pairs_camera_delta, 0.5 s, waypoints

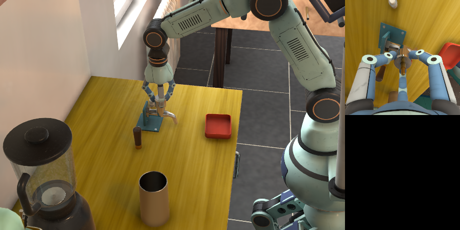R -42 -51 1497, 2 78 63, 92 23 -31, 31, tips 0 -23 146, 21 12 146, -20 12 146. Base. Camera 1906, -1 -78 -63

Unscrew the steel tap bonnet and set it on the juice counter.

position x=+0 y=+0 z=+0 rotation rx=+0.0 ry=+0.1 rz=+0.0 grip=-14 thumb thumb_x=+1 thumb_y=+32 thumb_z=-19 index index_x=-38 index_y=-21 index_z=-29 middle middle_x=+37 middle_y=-24 middle_z=-29 | base forward=+0 left=+0 turn_left=+0.0
